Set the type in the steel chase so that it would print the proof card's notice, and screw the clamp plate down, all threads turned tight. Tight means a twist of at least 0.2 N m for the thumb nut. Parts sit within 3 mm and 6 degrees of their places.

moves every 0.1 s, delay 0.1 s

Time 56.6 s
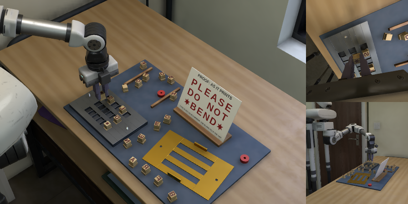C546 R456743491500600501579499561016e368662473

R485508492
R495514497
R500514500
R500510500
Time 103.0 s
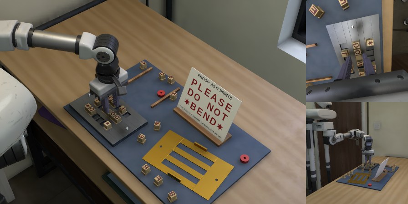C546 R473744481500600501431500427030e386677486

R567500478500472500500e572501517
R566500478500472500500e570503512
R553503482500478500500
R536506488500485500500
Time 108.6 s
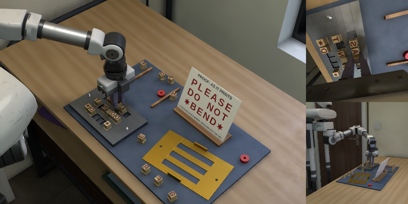C546 R474749490500600501574500567016e387668485

hold
R500502500
hold
hold
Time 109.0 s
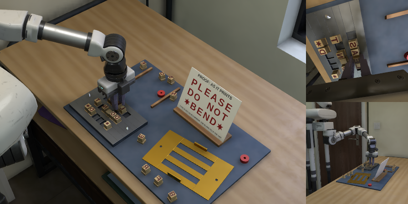C546 R474750490500600501574500567016e387668485

hold
R500503500
R500505500500500500514
hold
hold
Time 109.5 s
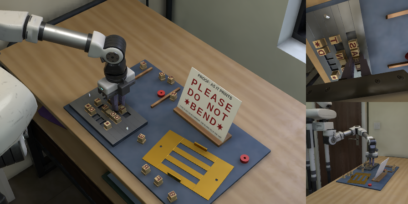C546 R474751490500600501574500567016e387669485

hold
hold
hold
R499488500e497497498
R500477502
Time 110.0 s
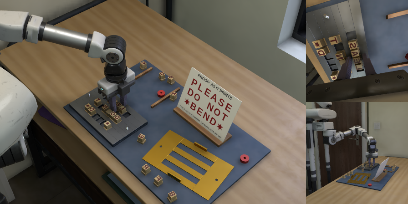C546 R474750490500600501574500567030e387668485

R504480511500501500500
R509492523500502500500
R516500542500504500500
R521501559500505500500
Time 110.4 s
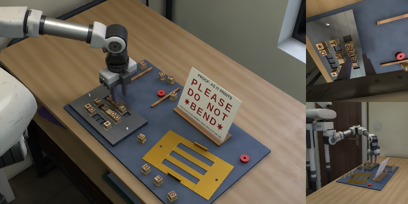C546 R477744498500600501576500565030e390668486

R525500569500506500500
R526500571501507500500
R526501571501507500500
R525502568501506499500
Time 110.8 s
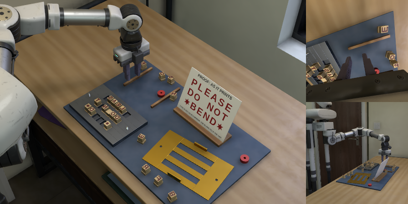C546 R486744522500600500581500559030e401672489

R519504554501505499500
R513506537501504500500
R507507518
R503507507
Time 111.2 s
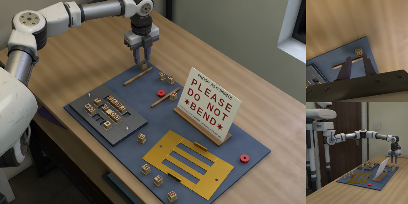C546 R493746541500600500585500553030e417678491

hold
hold
hold
R500507500500499500500
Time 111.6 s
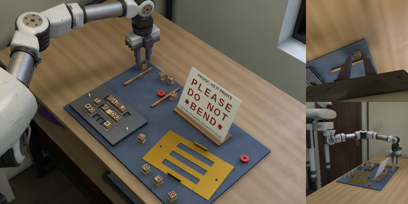C546 R493747542500600500585500553030e419680491

R500513500
R500515500
R501509500
R500504500
